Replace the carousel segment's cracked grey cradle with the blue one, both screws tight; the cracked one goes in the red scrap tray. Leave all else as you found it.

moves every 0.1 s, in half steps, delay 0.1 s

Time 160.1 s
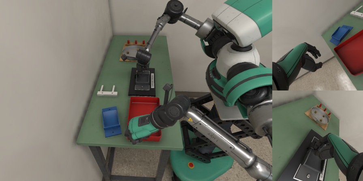C544 R508658444496600500505500600002t515538625i524555626m507555626r490540563l478539557e554580482 L506631322500600500600500493021t515471624i524435625m506436625r490460566l478461560e596604270

Rr500501498
Rt501504498l501501498
hold
Rr500500499
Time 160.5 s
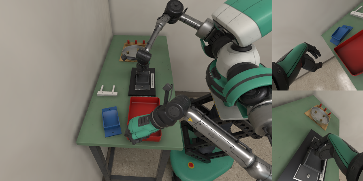C544 R508658444496600500505500600002t515538625i524555625m506554626r490541562l478540556e554580482 L506631322500600500600500493021t515471624i524435625m506436625r490460566l478461560e596604270

hold
hold
R501494502t500508498i499496499m500496498r500500499l500500499
R501488502t500509498r500501498l500500498
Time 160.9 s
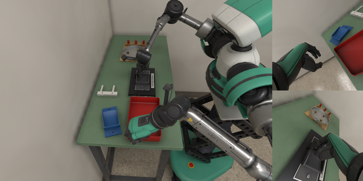C544 R508658444496600500505500600002t515537624i524555625m506554626r490541561l479540555e554580482 L506631322500600500600500493021t515471624i524435625m506436625r490460566l478461560e596604270

R500482500m500495498r500500497
R500478500l500501498
R500484500r499501497l500501498
hold
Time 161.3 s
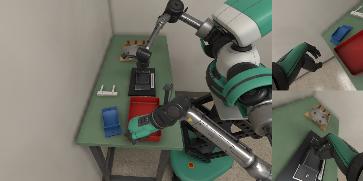C544 R508655444496600500505500600001t515538624i524555625m506554626r490541558l479541553e555578483 L506631322500600500600500493021t515471624i524435625m506436625r490460566l478461560e596604270

R500498500
hold
hold
hold
R500480500t501513496i499494498m499493496l500500499
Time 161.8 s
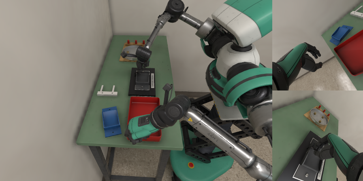C544 R508654444496600500505500600001t515538624i524555625m506554626r490542557l478541552e555578483 L506631322500600500600500493021t515471624i524435625m506436625r490460566l478461560e596604270

R500464500t502515494i498493497m499492495r500501499
R500472500t502516494i498492497m499491495
hold
hold
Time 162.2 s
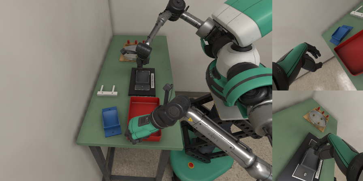C544 R507649444496600500505500600000t515539624i523554625m506553625r490543556l478541551e556576483 L506631322500600500600500493021t515471624i524435625m506436625r490460566l478461560e596604270

hold
R507496488500500496500
R516494472501500493500e494490478
R527494454500500496500e494476461
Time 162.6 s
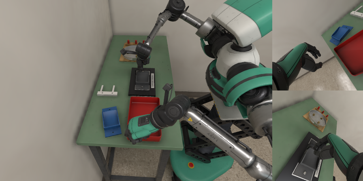C544 R509649442499600500505500600000t515539624i524554625m506553625r490543556l478541551e556576482 L506631322500600500600500493021t515471624i524435625m506436625r490460566l478461560e596604270

R537496438499500498500e494472452
R542500431e497468444
R541500433499502498500e497472444
R537506440
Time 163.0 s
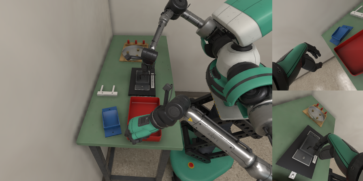C544 R516648429500600500505500600000t515539624i524554625m506553625r490543556l478541551e555570473 L506631322500600500600500493021t515471624i524435625m506436625r490460566l478461560e596603270

R532512447
R520520468t500515494i498491497
R507522488
R502514499500502500500
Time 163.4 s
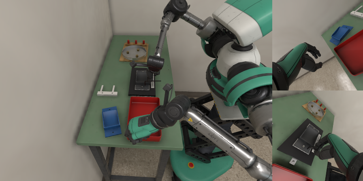C544 R522651420500600500506500600000t515539624i523554626m506553625r490543556l478541551e553570464 L506631322500600500600500493021t515471624i524435625m506436625r490460566l478461560e596603270

hold
hold
hold
R500500500
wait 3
R488508508504500503500
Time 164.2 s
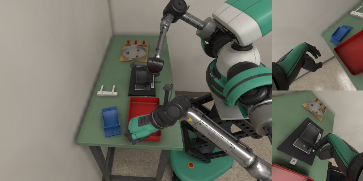C544 R522653420500600500507500600000t515539624i523554626m506553625r490543556l478541551e552571464 L506631322500600500600500493021t515471624i524435625m506436625r490460566l478461560e596603270

R477516513506500504500
R479514512506500504500
R487508506
R496504502501500502500
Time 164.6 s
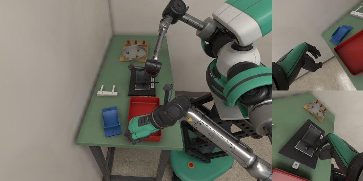C544 R518655422498600504507497600000t515539624i523554626m506553625r490543556l478541551e551573463 L506631322500600500600500493021t515471624i524435625m506436625r490460566l478461560e596603270

hold
hold
hold
hold
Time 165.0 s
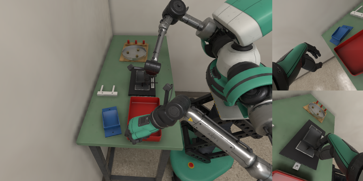C544 R518656422498600504507496600000t514539624i523554626m506553625r490543556l478541551e551573462 L506631322500600500600500493021t515471624i524435625m506436625r490460566l478461560e596603270

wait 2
R502500504
R504502503
R504502503
R503502501500502500500
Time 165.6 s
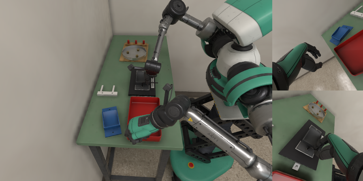C544 R518656423497600504507496600000t514539624i523553626m506553625r490543556l478541551e551573463 L506631322500600500600500493021t515471624i524435625m506436625r490460566l478461560e596603270

R502502499500506500500
R500502496500508500500
R500502500500500500500
R499500503500492500500
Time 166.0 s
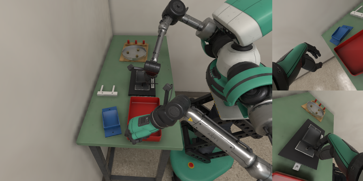C544 R518656422497600504511496599000t514539624i523553626m506553625r490543556l478541551e551574462 L506631322500600500600500493021t515471624i524435625m506436625r490460566l478461560e596603270

R500500500500504500500
R502500495500518500500
R501502497500502500500e501496493
R500502504500482500500
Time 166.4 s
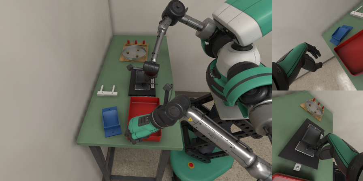C544 R518657422498600504515496599000t514539624i523553626m506553625r490543556l478541551e550574462 L506631322500600500600500493021t515471624i524435625m506436625r490460566l478461560e596603270

R500500504500494500500
R499500498500514500500
R498500496500506500500
R499500503500488500500
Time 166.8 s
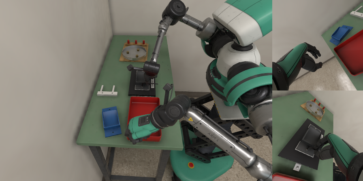C544 R518657422497600504513496599000t514539624i523553625m506554625r490543556l478541551e551574462 L506631322500600500600500493021t515471624i524435625m506436625r490460566l478461560e596603270

R501500506500478500500
R499500507500476500500
R500500504500484500500
R501500502500494500500
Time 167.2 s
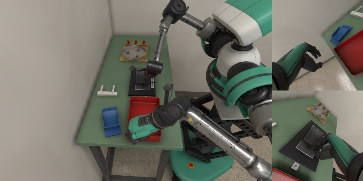C544 R518657423497600504498496600000t514538624i523553625m506553625r490543556l478541551e551572463 L506631322500600500600500493021t515471624i524435625m506436625r490460566l478461560e596603270

hold
hold
hold
R498500505500482500500
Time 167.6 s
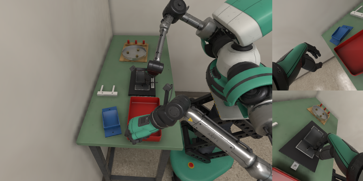C544 R518657423497600504497496600000t514538624i523553625m506553625r490543556l478541551e552572464 L506631322500600500600500493021t515471624i524435625m506436625r490460566l478461560e596603270

R498500510500462500500t502515495
R496500515500440500500e519480535
R492500520500424500500e529474550
R489500519500418500500e532478562
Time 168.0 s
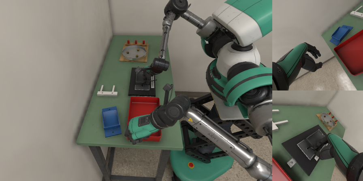C544 R517657426496600503464496593000t514538624i523553625m506553625r490543556l478541551e554570468 L506631322500600500600500493021t515471624i524435625m506436625r490460566l478461560e596603270

R486500518501416502500e536486569
R484500517499416503500e541492576
R484500512498416501500e541516589
R481498507500416500500e538554606
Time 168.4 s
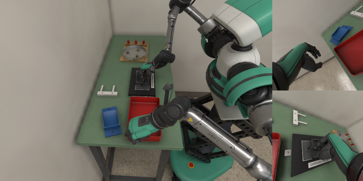C544 R514657429495600500416496554000t514538624i523553625m506553625r490543556l478541551e562566483 L506631322500600500600500493021t515471624i524435625m506436625r490460566l478461560e596603270

R479500508501418502500m500492497e541574607
R477500507499418503500e545570589
R477498502499416503500e546562571
R479498499500416500500
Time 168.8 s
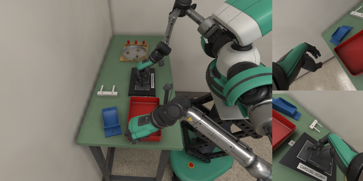C544 R510657430497600497400496494000t515538624i523553625m507553626r490543556l478541551e571579504 L506631322500600500600500493021t515471624i524435625m506436625r490460566l478461560e596603270

R479498494500420500500
R481496494496434502500e509524514
R487498495496452502500e502522508
R493498499498476501500e500514504
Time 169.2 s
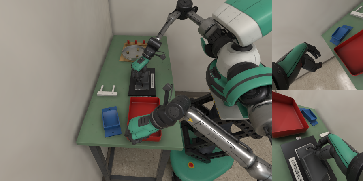C544 R506657429498600496418496444000t515538624i523553625m507553626r490543556l478541551e576585511 L506631321500600500600500493021t515471624i524435625m506436625r490460566l478461560e596603270

hold
hold
hold
R496498497500482500500
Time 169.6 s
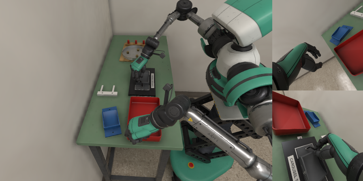C544 R506657429498600495421496438000t515538624i523553626m507553626r490543556l478541551e576587511 L506631322500600500600500493021t515471624i524435625m506436625r490460566l478461560e596603270

R493498495500462500500
R490498489500446500500e480542496 Le498500501
R491498486500434500500e471562492
R492500484500424500500
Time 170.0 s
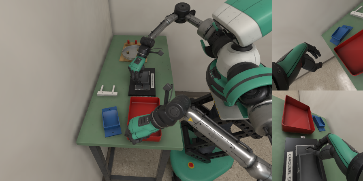C544 R504657427500600496444496417000t515538624i523553626m507553626r490543556l478541551e574591511 L506631322500600500600500493021t515471624i524435625m506436625r490460566l478461560e596603270

R493498481500418500500
R496498478500414500500
R500498478499414498500
R505498478499414498500e442516430
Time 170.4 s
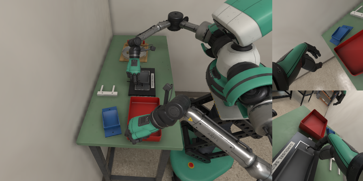C544 R503657423502600497501497400000t515538624i523554626m507553626r490543556l478541551e564601504 L506631322500600500600500493021t515471624i524435625m506436625r490460566l478461560e596603270

R507500477500414500500e445508422
R509500478500414500500e449506418
R513500480500416500500e455504417
R516500483500416500500e466500421
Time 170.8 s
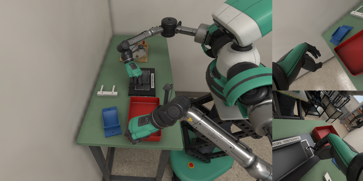C544 R505657418504600498560496420000t515538624i523554626m507552626r490543556l478541551e552604488 L506631322500600500600500493021t515471624i524435625m506436625r490460566l478461560e596603270

R518500487502416499500e472490420
R518502491502428499500e479490434
R513502496503446501500
R508500498501468502500
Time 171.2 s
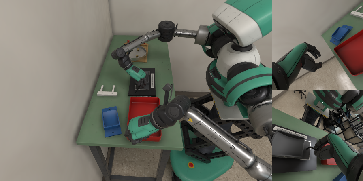C544 R508657416505600501594495465000t515538624i523553626m507553626r490543556l478541551e546603472 L506632321500600500600500493021t515471624i524435625m506436625r490460566l478461560e596603270

R503500501500488500500
hold
hold
R502500499
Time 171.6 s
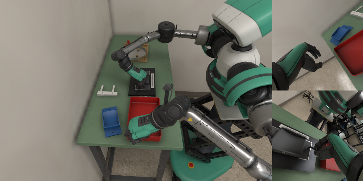C544 R509656416505600501596495474000t515538624i523554626m507553626r490543556l478541551e545603469 L506631322500600500600500493021t515471624i524435625m506436625r490460566l478461560e596603270

hold
R503496501
R501492502
R500490500
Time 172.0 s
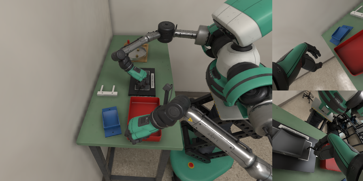C544 R509656416505600501596495474000t515538624i523553626m507553626r490543556l478541551e545603469 L506631322500600500600500493021t515471624i524435625m506436625r490460566l478461560e596603270

R500488500500504500500
R496488502500520500500
R491490504500544500500
R486492509500576500500i499493497m499492495e521496566
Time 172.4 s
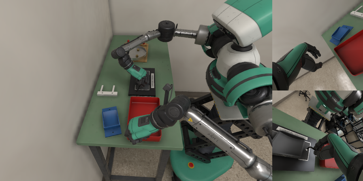C544 R508654416505600501593496464000t515538624i523553626m507553626r490543556l478541551e545602471 L506631321500600500600500493021t515471624i524435625m506436625r490460566l478461560e596603270

R483494515500604500500e534492593
R484492521500616500500e551492609
R490492525497616499500e566488613
R497494526498616501500e575476604
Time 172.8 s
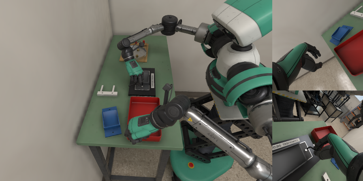C544 R505653419504600499543497410000t515538624i524553625m506553625r490543556l478541551e552601488 L505631322500600500600500493021t515471624i524435625m506436625r490460566l478461560e596603270

R501494526498614501500e579472590
R506494522496602502500e574470571
R511498517498588501500e561460548
R513498514498580501500e548446526 Le499500498
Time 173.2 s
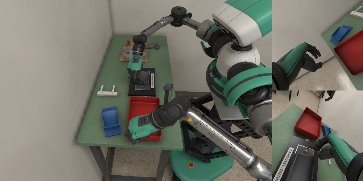C544 R505652424501600496465497406000t515538624i524553625m506553625r490543556l478541551e568595507 L506631322500600500600500493021t515471624i524435625m506436625r490460566l478461560e596603270

R514500511497576499500
R516500510499572498500e526474512
R518500509501572497500e512506512
R518500509502576499500e501512506
